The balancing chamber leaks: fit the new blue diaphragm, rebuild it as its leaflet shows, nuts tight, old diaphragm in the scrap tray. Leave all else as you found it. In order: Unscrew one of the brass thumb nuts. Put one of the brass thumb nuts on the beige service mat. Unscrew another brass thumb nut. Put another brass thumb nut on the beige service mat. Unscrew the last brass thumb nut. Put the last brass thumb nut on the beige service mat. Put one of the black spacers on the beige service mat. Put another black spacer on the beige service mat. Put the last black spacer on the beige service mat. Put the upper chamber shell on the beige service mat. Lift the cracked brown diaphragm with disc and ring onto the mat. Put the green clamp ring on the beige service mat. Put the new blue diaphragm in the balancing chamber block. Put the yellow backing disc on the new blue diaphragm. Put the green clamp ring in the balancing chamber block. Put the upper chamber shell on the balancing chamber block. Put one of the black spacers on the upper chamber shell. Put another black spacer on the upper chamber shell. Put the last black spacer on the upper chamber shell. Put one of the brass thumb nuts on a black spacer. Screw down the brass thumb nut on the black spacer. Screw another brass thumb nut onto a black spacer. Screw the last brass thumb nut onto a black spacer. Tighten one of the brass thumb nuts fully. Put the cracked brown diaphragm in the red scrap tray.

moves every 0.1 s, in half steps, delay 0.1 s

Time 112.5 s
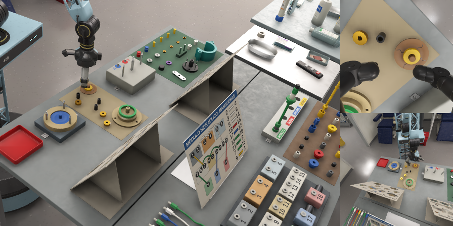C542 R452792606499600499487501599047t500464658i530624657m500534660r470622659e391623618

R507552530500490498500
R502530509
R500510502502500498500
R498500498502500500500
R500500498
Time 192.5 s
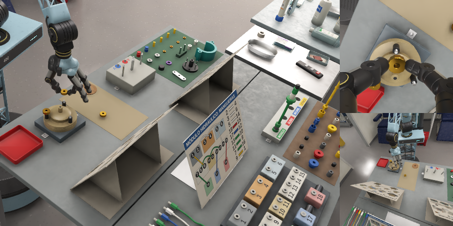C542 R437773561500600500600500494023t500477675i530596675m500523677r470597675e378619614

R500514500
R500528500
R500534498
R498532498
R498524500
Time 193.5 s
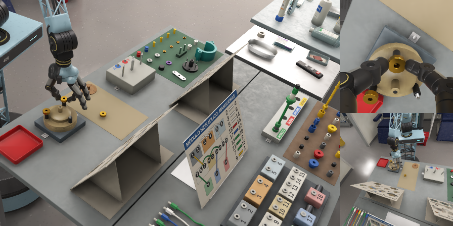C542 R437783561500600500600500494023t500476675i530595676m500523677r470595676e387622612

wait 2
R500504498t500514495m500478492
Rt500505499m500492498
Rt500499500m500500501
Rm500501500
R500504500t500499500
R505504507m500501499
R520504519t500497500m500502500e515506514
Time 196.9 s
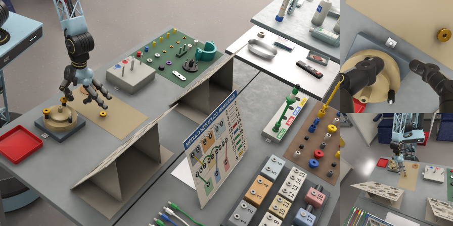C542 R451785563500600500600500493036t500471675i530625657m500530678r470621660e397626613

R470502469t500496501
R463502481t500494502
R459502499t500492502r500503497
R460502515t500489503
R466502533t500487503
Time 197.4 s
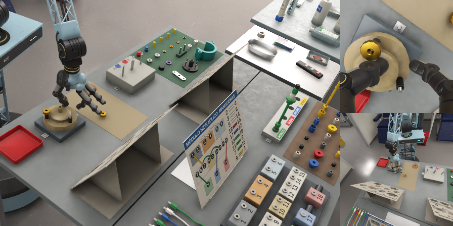C542 R445785555500600500600500495031t500476674i530625657m500530678r470620661e395626609

R477502548t500486503r500503497
R497502557
R514502546r500503497
R524500528t500503499r500503497
R533500516t500504499r500503497
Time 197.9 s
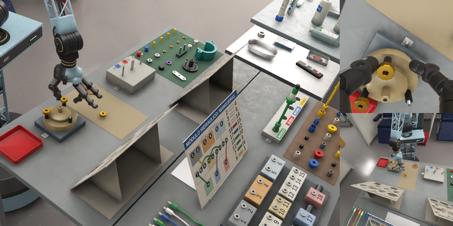C542 R442785565500600500600500495047t500460677i530625657m500530678r470618663e391624613

R537500500t500506499r500503497
R536500486t500507499r500504496
R528500469t500509498
R517500455t500508498r500506495
R499502451
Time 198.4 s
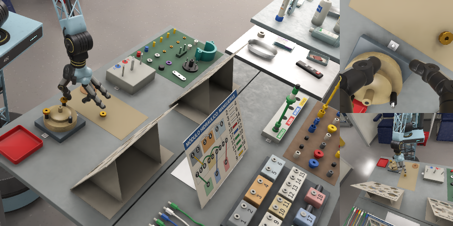C542 R450785565499600500600501494041t500466676i530625657m500530678r470615665e396626614

R483502457t500500501
R470502469t500497502r500505496
R461502481t500494502r500505496
R457502498t500492502r500505496
R458502515t500489503r500505496
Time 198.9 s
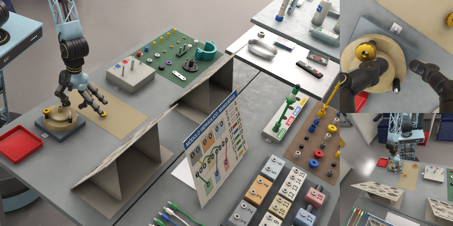C542 R447785555500600500600500494031t500476674i530625657m500530678r470620661e396626609

R466502533t500487503e480490518
R479502548t500487503
R498502555t500493501
R511502543t500500499r500502498
R509502523t500503499
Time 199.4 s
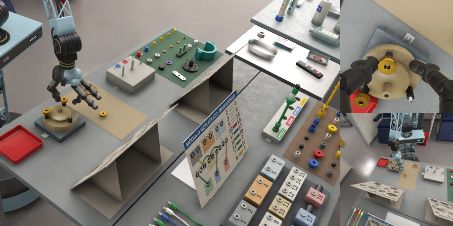C542 R441785563500600500600500495047t500460677i530625657m500530678r470623659e391624612

Rt500505499
R500500500t500505499
Rt500506499r500503497
R504500501t500506499
R517500506t500507499
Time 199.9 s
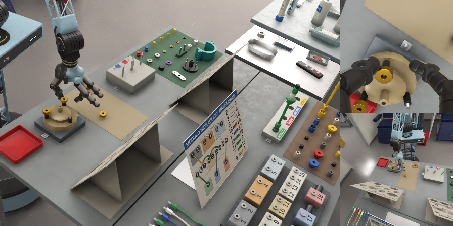C542 R442785566500600500600500494045t500462676i530625657m500530678r470623659e391624614

R531500509t500507499
R539500499t500508499
R537500484t500509499
R528500467
R516500456t500505499
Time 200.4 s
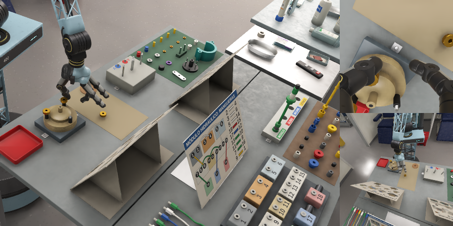C542 R449785567499600500600501494039t500468676i530625657m500530678r470622659e395626614

R498502454t500500499
R485502460t500497500
R472500469t500495501
R463500481t500492502
R459502499t500491502
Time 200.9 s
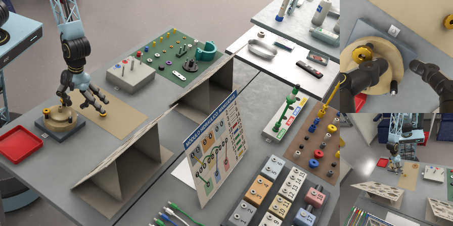C542 R449785556500600500600500494032t500475674i530625657m500530678r470622659e397627610

R459502517t500489503
R468502534t500488503
R481502549t500488503
R500504553
R514502544
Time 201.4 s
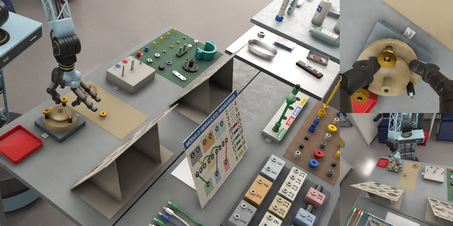C542 R440785560500600500600500495046t500462677i530625657m500530678r470622659e391624611

R526500529t500503499
R533500518t500505499
R537502500t500506499
R536500486t500508498e529512500
R528500469t500508498
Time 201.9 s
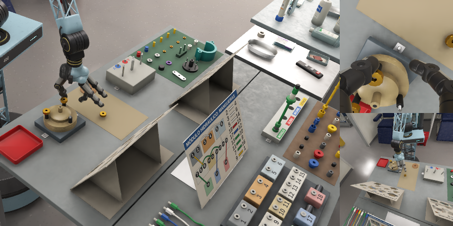C542 R447786567499600500600501494047t500461677i530625657m500530678r470622659e394625614

R517500455t500508498
R497500448t500504499
R486502454t500499501
R491500467t500496502
R499498475t500494502
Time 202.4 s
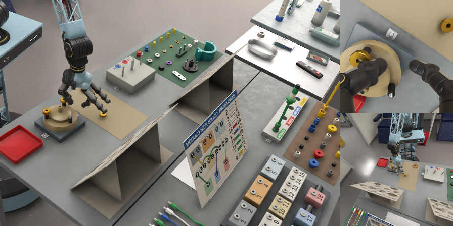C542 R450785558500600500600500494034t500474674i530625657m500530678r470622659e398627611

R483496478
R456498478
R440500494
R442500520
R459500544t500499500
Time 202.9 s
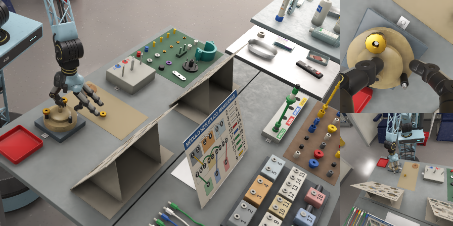C542 R443785553500600500600500494039t500468676i530625657m500530678r470622659e394626608

R480500553500494500500
R494500536500466502500
R499500512500436502500
R500500500500422500500
R500500498500420500500e491500486
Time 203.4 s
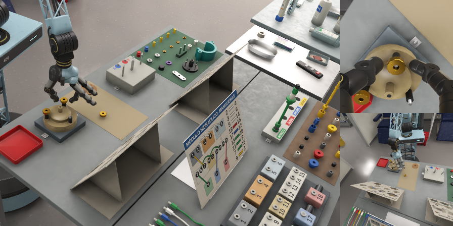C542 R437785562500600500598500519040t500467676i530625657m500530678r470622659e387623610

R500498500500420500500
R500500500500418502500
R500500498500418502500
R500500500500420500500
R500500500500420500500
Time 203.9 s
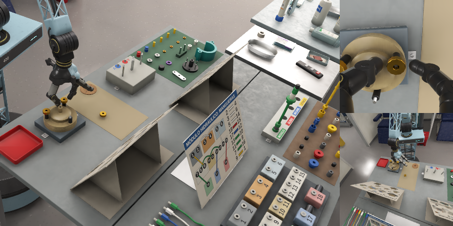C542 R437785562499600500557501582040t500467676i530625657m500530678r470622659e384622605

R500500500500426500500
R500500500500454500500
R500500500500484500500
R500500498
hold
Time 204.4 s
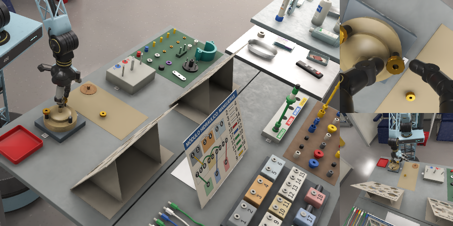C542 R437785562500600500510500600039t500469675i530625657m500530678r470622659e382622603

Rt500500501m500499500r500502498
R500502498t500504500m500496500
R498502498
R498502498t500505500m500496500
Rt500504500m500496500
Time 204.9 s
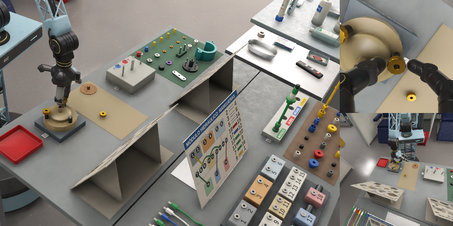C542 R437785561500600500510500599032t500472676i530625657m500527678r470621660e382622602

Rt500504500m500496500
R500500500500504500500t500504500m500496500
R500500500500530500500t500506498i500499501m500491497
R500500500500558500500t500519492i500495504m500471487r500499500
R500500500500572500500t500531485i500493506m500454474r500496503e514502518
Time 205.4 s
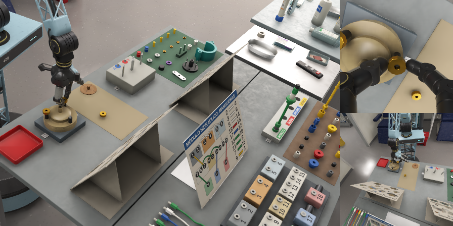C542 R437785561499600500525500597025t500476676i530624657m500524678r470621660e383622603

R500500500500576500500t500534482i500493506m500450469r500493505
R500498500500576500500t500534483i500492506m500450470r500494504
R500498500500574498500i500492506r500496503
R500498500500574498500t500534483i500492506
R500498500500574500500i500492505r500501499
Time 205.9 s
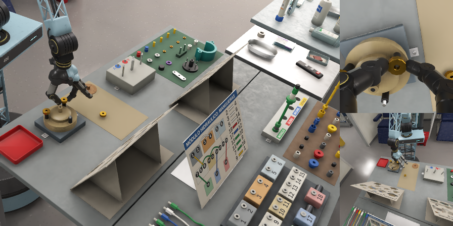C542 R437786561500600500582500558022t500477675i530613667m500523677r470607671e386622606

R500498500500574500500i500492505
R500498500500570500500
R500498498500544500500i500493504
hold
R502498498500504500500e505502507
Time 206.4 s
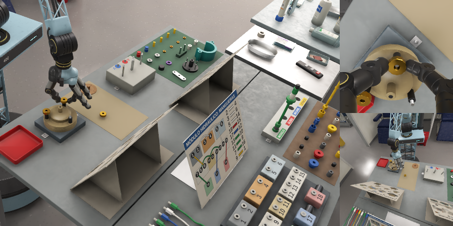C542 R437786561500600500600500508022t500477675i530602673m500523677r470603673e388623610

hold
Ri500498501r500505497
R500498498500504500500
R500498500500526500500
R502498500500548500500
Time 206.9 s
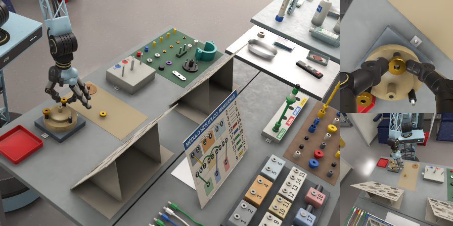C542 R437786561500600501600500505022t500477675i530599675m500523677r470606671e389623610

R502498498500558500500
R500498498500558500500
R501498496498538500500
hold
hold
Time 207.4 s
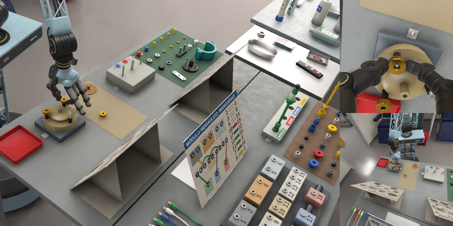C542 R437786562500600500594500465022t500477675i530599675m500522677r470608670e390624613

hold
Rt500518493m500472489
R500496498t500500501m500499500
Rt500499500m500500501
Rm500500499
Rt500500499m500500499
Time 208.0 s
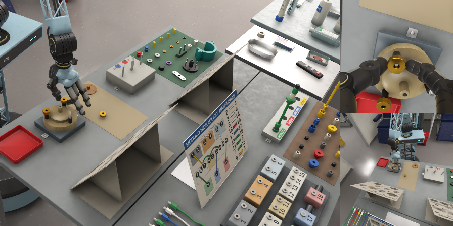C542 R437785561500600500593500464027t500474676i530599675m500524678r470608670e390623613

R500496500t500500499m500500499
R500474500t500496499i500502499m500504500r500501499
R505452503502498500500t500490499i500513492m500510500r500508494
R533450510502486500500t500486500i500516490m500513501r500511492
R568468518500474500500t500488501i500516490r500511492
R599498523500462502500t500493501i500515489r500507495
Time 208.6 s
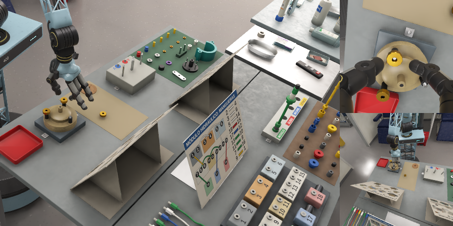C542 R439777562501600501595500468043t500466675i530608669m500533677r470611668e384621615

R615520528500454502500i500510492r500505496e580532508
R620530530500452500500i500507494r500506495e587538506
R616536531500454498500r500506495e584540499
R593558523500462498500r500505495e582546490
R568582516500472498500e579550485
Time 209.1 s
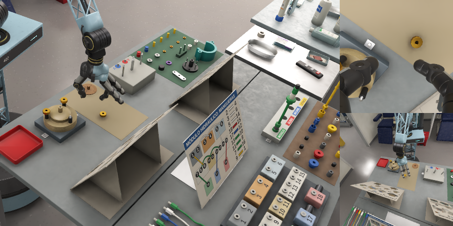C542 R469781569499600500600501508055t500460676i530624658m500538678r470622660e404629617

R535582508r500502498
R510562502r500505496
R498532498r500505496
hold
R500500500
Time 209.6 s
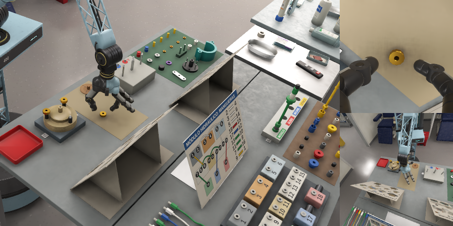C542 R478798571499600500598501520055t500460676i530625657m500538678r470624657e418639613

hold
R500502500t500502500m500498500r500501499
R500514498500498500500t500505500m500495500
R498528498
R500534498t500505500m500495500
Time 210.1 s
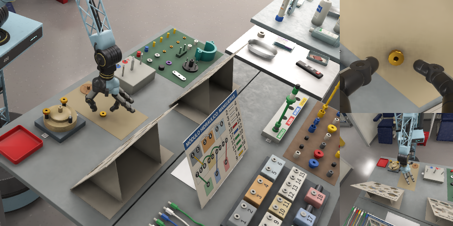C542 R478800571500600500598500520052t500461676i530625657m500536678r470623658e419640613

R500530498t500505500m500495500
R500516500t500505500m500495500
Rt500505500m500495500
Rt500505500m500495500
Rt500505500m500495500
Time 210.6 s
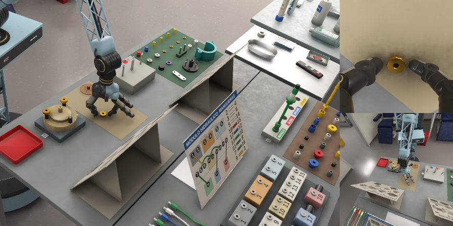C542 R478805571499600500598500521038t500468676i530625657m500529678r470623658e422643611

Rt500505500m500495500
Rt500505500m500495500
Rt500505500m500495500
Rt500503499m500495498r500501499
Rt500509496i500497503m500484494r500498501
Rt500516494i500493506m500474489r500495504
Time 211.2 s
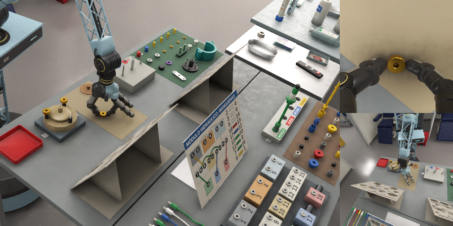C542 R478805571500600500598500521026t500474676i530625657m500524679r470623659e422643611

Rt500518493i500491508m500472488r500492506
Rt500518493i500492506m500472488r500493505
R500496500t500519493i500492506r500495503
R498478500i500493505r500499501
R495454495500498500500i500497502
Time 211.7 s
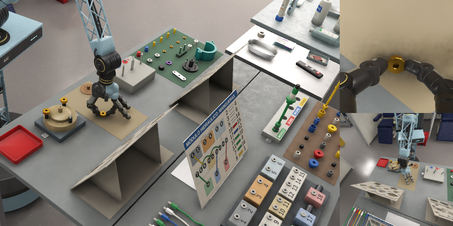C542 R478805571499600500598500521023t500475675i530611668m500522677r470607671e422643611

R485428484500490500500
R472414471500478500500
R453416452500466500500r500500499e427454485
R440428439500456500500e429460478
R432444429500450502500
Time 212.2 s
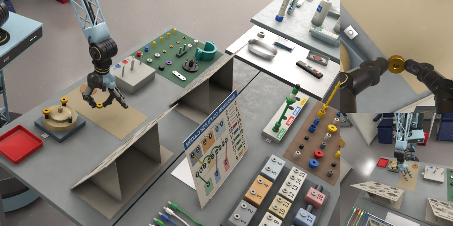C542 R472787565500600500593500536023t500475675i530605672m500522678r470608670e408633610

R427456424500446502500
R425466423500446502500
R431470427500448502500
R445476442500460502500
R462484461500472500500
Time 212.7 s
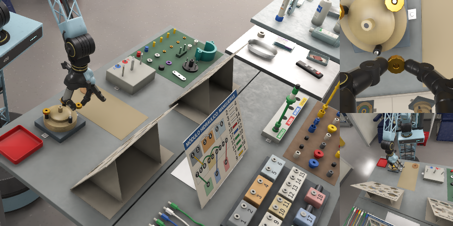C542 R453775545500600500565500576023t500475675i530605672m500522678r470602674e391625601

R482492481500486500500
R495498495500496502500
R500500500
hold
R500502500
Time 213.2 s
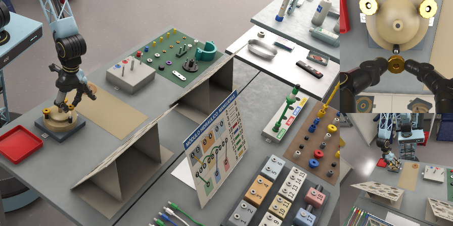C542 R448773540499600500555500584023t500475675i530605672m500522678r470602674e387624599

R502514500
R502528500
R500534498
R500530498
R500524500
